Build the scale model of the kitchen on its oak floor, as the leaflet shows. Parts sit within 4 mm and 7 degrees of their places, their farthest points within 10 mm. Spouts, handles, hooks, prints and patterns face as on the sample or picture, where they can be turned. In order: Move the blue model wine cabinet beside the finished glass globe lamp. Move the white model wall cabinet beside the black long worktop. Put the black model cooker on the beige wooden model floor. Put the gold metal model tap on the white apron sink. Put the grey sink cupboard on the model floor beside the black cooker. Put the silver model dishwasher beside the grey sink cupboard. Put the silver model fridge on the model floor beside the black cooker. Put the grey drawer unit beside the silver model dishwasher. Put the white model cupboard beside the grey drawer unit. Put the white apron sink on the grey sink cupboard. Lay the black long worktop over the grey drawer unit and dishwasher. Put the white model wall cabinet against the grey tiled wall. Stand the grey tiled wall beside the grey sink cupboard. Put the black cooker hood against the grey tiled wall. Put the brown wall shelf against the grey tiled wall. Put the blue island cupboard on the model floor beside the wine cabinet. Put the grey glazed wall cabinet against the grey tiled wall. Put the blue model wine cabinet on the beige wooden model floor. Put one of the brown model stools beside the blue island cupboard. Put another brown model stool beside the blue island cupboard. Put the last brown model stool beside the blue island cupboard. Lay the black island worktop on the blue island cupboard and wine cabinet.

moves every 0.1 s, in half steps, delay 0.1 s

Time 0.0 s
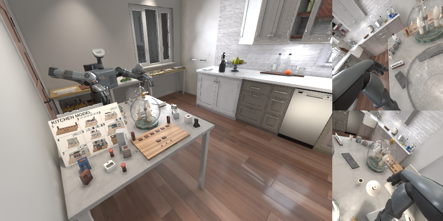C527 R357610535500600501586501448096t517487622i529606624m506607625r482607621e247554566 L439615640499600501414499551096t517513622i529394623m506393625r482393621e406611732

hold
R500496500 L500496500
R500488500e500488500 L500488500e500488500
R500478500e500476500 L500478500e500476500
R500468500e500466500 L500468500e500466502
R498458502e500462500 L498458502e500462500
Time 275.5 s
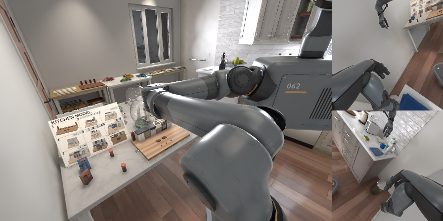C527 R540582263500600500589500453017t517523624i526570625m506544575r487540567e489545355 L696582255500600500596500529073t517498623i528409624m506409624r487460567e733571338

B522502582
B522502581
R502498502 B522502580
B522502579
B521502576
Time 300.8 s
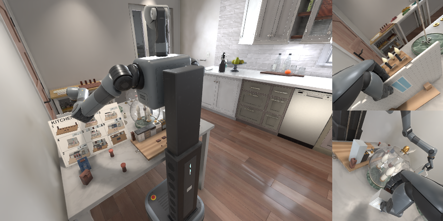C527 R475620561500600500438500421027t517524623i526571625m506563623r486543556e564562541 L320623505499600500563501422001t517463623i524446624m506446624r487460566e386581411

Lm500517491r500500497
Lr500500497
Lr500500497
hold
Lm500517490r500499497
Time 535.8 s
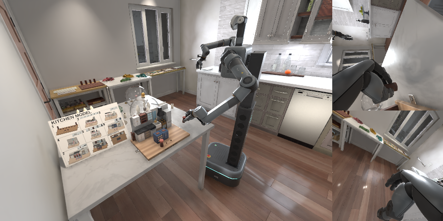C527 R597582688500600500477500597061t516508624i527585625m506586624r487540566e687513686 L532650497432568528462500407013t517469623i525441624m506438624r486457556e625568461

L487486487500518494500
L485484487500520496500
L485484487500522496500
L487486487502522496500
L487486487502520496500i500506499m500508497
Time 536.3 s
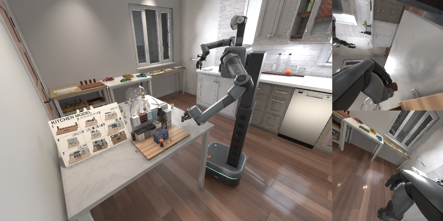C527 R597582688500600500477500597061t516508624i527585625m506586624r487540566e687513686 L529646494441570539446502416013t517469623i525441624m506438624r486457556e614565459

L485484487502520496500
L485484487502522498500
L485486487502522498500
L487488489504520498500
L489488491504516498500
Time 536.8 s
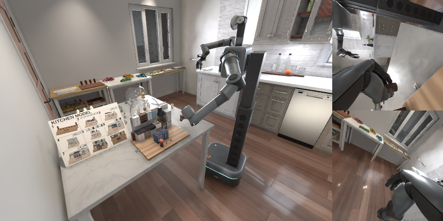C527 R597582688500600500477500597061t516508624i527585625m506586624r487540566e687513686 L525642490452571552430505428013t517469623i525441625m506438624r486457556e602563459

L492490493502512500500
L494494494500508500500
L498496496500504500500
hold
L500500500
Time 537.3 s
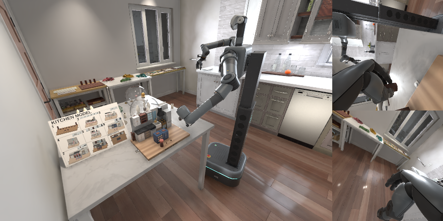C527 R597582688500600500477500597061t516508624i527585625m506586624r487540566e687513686 L523640489459570558423507436013t517469623i525441625m506438624r486457556e595564461

hold
hold
B505500506
B515500516
B525501529
R488504505 B535501540
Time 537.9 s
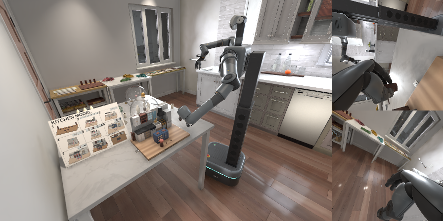C527 R591581688500600501474499597061t516508624i527585625m506586624r487540566e683513688 L523640487456570557425507434013t517469623i525441625m506438624r486457556e595564461

L492504502 B544502549
B551503556
L498502498 B557503564
R498500496 B561504567
B565504571
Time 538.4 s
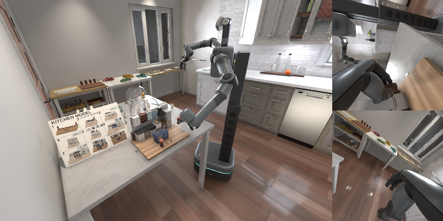C527 R548582687500600500457500590061t516508624i527585625m506586624r487540566e636513704 L519640476447570548439507421013t517469623i525441625m506438624r486457556e595564464

L500502498 B566505574
B566505572
B565504570
B561504565
B556504561
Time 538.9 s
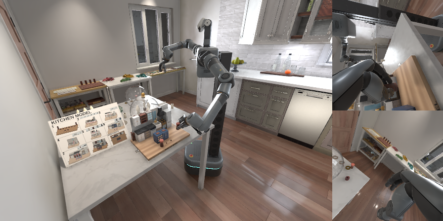C527 R480582667500600500432500573061t516508624i527585625m506586624r487540566e566513710 L516640457435570530465507407013t517469623i525441625m506438624r486457556e593564468

B550503555
B542502544
L502498500 B533502535
R506498504 L502498502 B523501525
B513501513
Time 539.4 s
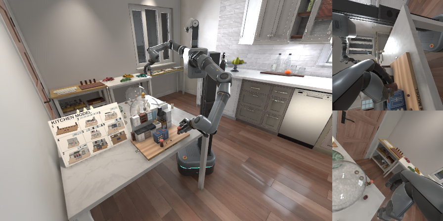C527 R445583646500600500420500560061t516508624i527585625m506586624r487540566e516513702 L517640446431570518482508402013t517469623i525441625m506438624r486457556e591564471

R510496505 L504496502
hold
L504498502
hold
hold
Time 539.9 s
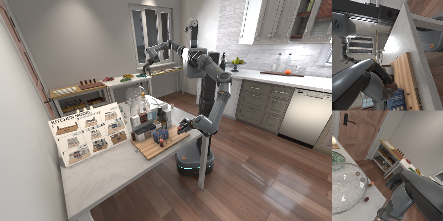C527 R443582644500600500419500559061t516508624i527585625m506586624r487540566e512513701 L517640445431570517484507402013t517469623i525441625m506438624r486457556e590564471

hold
R498500500
hold
hold
hold
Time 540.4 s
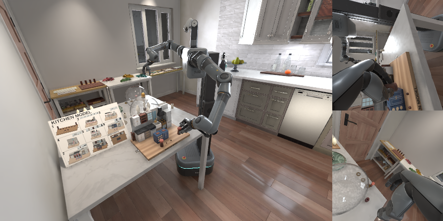C527 R442582643500600500419500558061t516508624i527585625m506586624r487540566e511513701 L518640445431570516484507402013t517469623i525441625m506438624r486457556e590564471

hold
hold
hold
hold
hold
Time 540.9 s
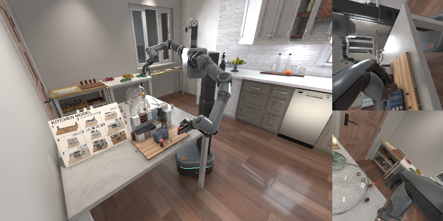C527 R442582643500600500419500558061t516508624i527585625m506586624r487540566e511513701 L517640444431570516484507401013t517469623i525441625m506438624r486457556e590564471

L486502499
L470506496
L455510493502500498500
L447514491
L441518490502498500500
